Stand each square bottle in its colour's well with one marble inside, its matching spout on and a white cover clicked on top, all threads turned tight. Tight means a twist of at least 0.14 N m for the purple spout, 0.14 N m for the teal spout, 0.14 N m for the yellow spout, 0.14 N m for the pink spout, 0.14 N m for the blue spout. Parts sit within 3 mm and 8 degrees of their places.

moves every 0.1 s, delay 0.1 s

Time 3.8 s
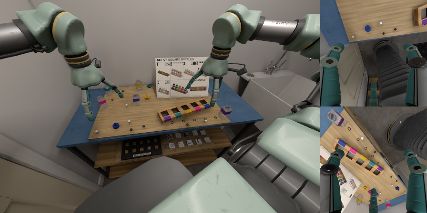C544 R553570349500600500413500450142t500418647i571541647m429541647e612517311 L441569330500600500586500550142t500582647i571459647m429459647e401517273 E470544

R500498498 L500499498
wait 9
B501500497
B503498490
B507497479
L500499500 B511495467
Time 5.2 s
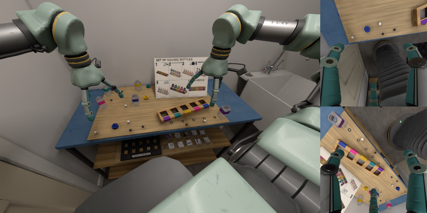C544 R553570349500600500413500450142t500418647i571541647m429541647e613517312 L442569330500600500586500550142t500582647i571459647m429459647e401517273 E470544

B514493457
B517491447
B519489439
B522488430
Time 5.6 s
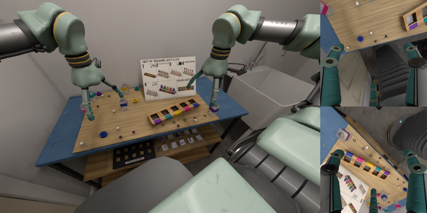C544 R553570349500600500413500450142t500418647i571541647m429541647e611517313 L442569331500600500586500550142t500582647i571459647m429459647e401517270 E470544

B524487424
R500499498 B525486419
B526485416
B527485414
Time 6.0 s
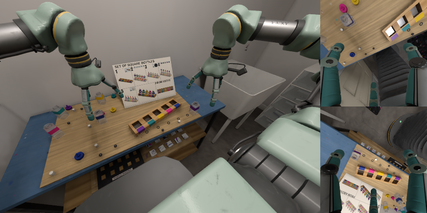C544 R553570349500600500413500450142t500418647i571541647m429541647e613517311 L442569330500600500586500550142t500582647i571459647m429459647e402517273 E470544

B527485413
B527485415
B526485417
B525486421
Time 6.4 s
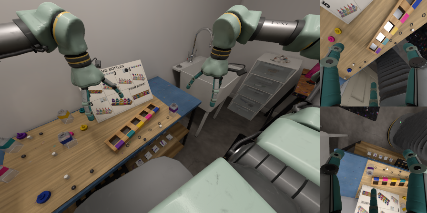C544 R553571349500600500413500450142t500418647i571541647m429541647e610517312 L442569330500600500586500550142t500582647i571459647m429459647e400517268 E470544

R500498498 B523487426
B521489434
B518490442
B515492451
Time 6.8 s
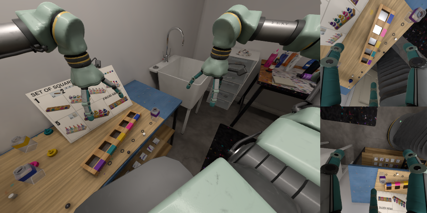C544 R553571348500600500413500450142t500418647i571541647m429541647e612517310 L441569330500600500586500550142t500582647i571459647m429459647e401517272 E470544

B513494460
B509496471
B506497483
hold
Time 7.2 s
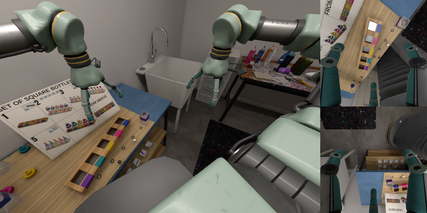C544 R553571348500600500413500450142t500418647i571541647m429541647e612517310 L441569330500600500586500550142t500582647i571459647m429459647e401517272 E470544

hold
hold
hold
hold
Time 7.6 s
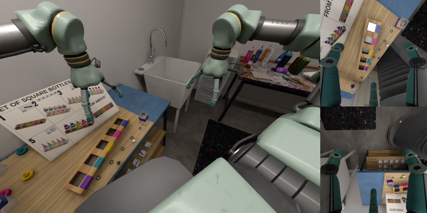C544 R553570349500600500413500450142t500418647i571541647m429541647e612517311 L441569330500600500586500550142t500582647i571459647m429459647e401517273 E470544

hold
E504500
E521501
E549503
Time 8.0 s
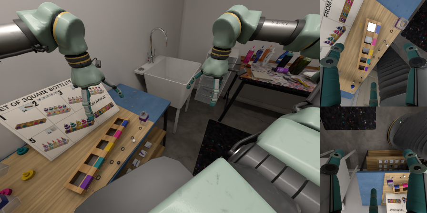C544 R555571348500600500413500451142t500418647i571541647m429541647e614517309 L443569331500600500587500549142t500582647i571459647m429459647e402517274 E471544

E585505
E617506
E640507
E650508
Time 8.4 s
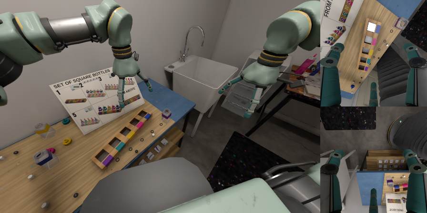C545 R597570318500600500401500489142t500418647i571541647m429541647e636516260 L487569346500600500599500511142t500582647i571459647m429459647e427517310 E494545

E646508
E629507
E601505
E564503
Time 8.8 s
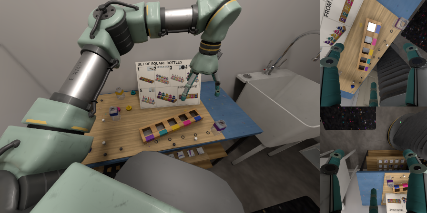C547 R629569255500600500410500543142t500418647i571541647m429541647e631516184 L551568336500600500590500457142t500582647i571459647m429459647e480516337 E526547

hold
hold
hold
hold
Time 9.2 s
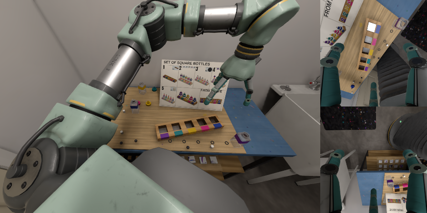C547 R631569240500600500415500553142t500418647i571541647m429541647e625516170 L563568330500600500585500447142t500582647i571459647m429459647e493516339 E532547

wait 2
L490488507500495500500t500497500i497502500m503502500
L480479516500491500500t500488500i490506500m510506500
L463477531500486500500t500488500i490506500m510506500
L448485544500485500500t500490500i491505500m510505500
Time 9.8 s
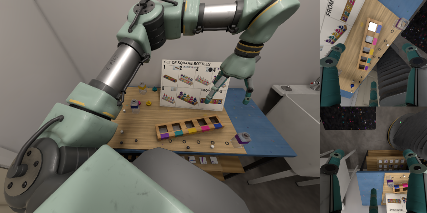C547 R631570240500600500416500554142t500418647i571541647m429541647e625516170 L560565332500600500587500451132t500574647i564463647m436463647e488513340 E532547

L438496553500486500500t500493500i491505500m510505500
L433505558500489500500t500495500i490506500m510506500
L433512559500491500500t500495500i490506500m509506500
L433516558500492500500t500494500i490506500m509506500
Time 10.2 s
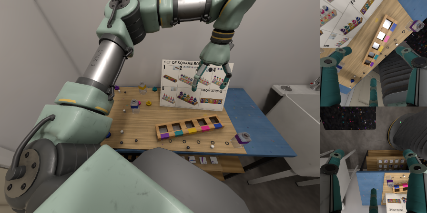C547 R631569240500600500416500554142t500418647i571541647m429541647e625516170 L545563346500600500593500463111t500565647i555469647m446469647e475514344 E532547

L434519557500493500500t500493500i490506500m510506500
L433520557500493500500t500492500i490506500m510505500
L434521558500494500500t500492500i490506500m510506500
L434523558500493500500t500491500i490506500m510506500
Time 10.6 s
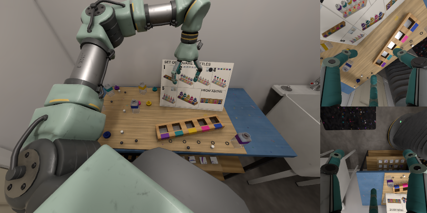C547 R631569240500600500416500554142t500418647i571541647m429541647e625516169 L525569364500600500596500471088t500557647i543476647m457476647e456518348 E532547

L434525558501493500500t500491500i489506500m511506500
L434527557501493500500t500491500i489506500m511506500
L435528556501493500500t500488500i495503500m505503500
L436530555500492500500t500488500i495503500m505503500
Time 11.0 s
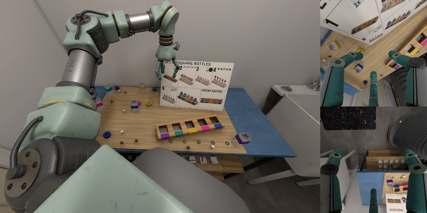C547 R631569240500600500416500554142t500418647i571541647m429541647e625516169 L502578385501600500598499479058t500545647i529483647m471483647e440525348 E532547

L437533555500491501500t500487500
L438536554501490501500t500497499i494503499m506503499
L440540552501490501500t500490497i485508495m515508495
L445542547501490500500t500496499i497502499m503502499
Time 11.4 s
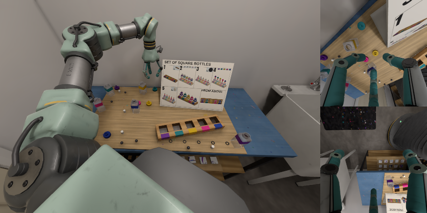C547 R631569240500600500416500554142t500418647i571541647m429541647e626516169 L483588402500600499599500488043t500533647i524486647m476486647e436532349 E532547

L457542536501491500500t500489497i491505496m509505496
L471539524501493500500t500501501i508496502m493496502
L485527512i507496502m493496502
L493515505t500504502
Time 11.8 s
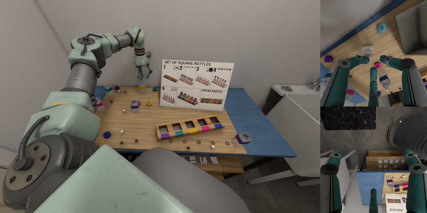C547 R631569240500600500416500554142t500418647i571541647m429541647e626516169 L471600413500600499600500497027t500525644i517490644m483490644e437538351 E532547

hold
hold
hold
L500498499500499500500
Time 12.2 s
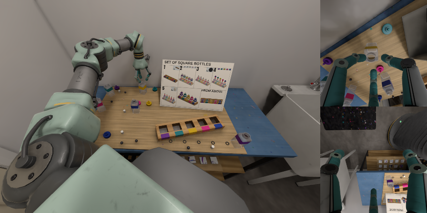C547 R631569240500600500416500554142t500418647i571541647m429541647e626516169 L469604414500600500600500498041t500529646i525486646m475485646e437541351 E532547

hold
hold
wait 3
L499498498
L499497497
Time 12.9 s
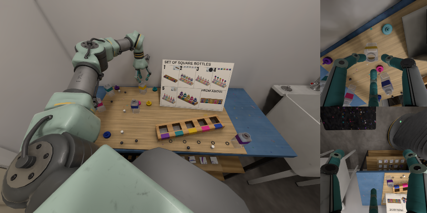C547 R631569240500600500416500554142t500418647i571541647m429541647e626516169 L469604414500600500600500499041t500529646i525486646m475485646e437541351 E532547

hold
hold
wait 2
L496505500
L494511502
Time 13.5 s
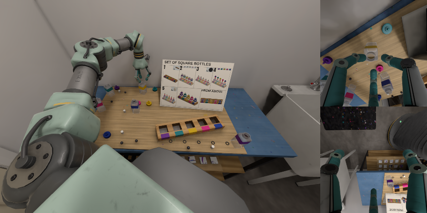C547 R631569240500600500416500554142t500418647i571541647m429541647e626516169 L469603414500600500600500499041t500529646i525486646m475485646e437541351 E532547

L493517502
L495519501
L497517499
L499512499
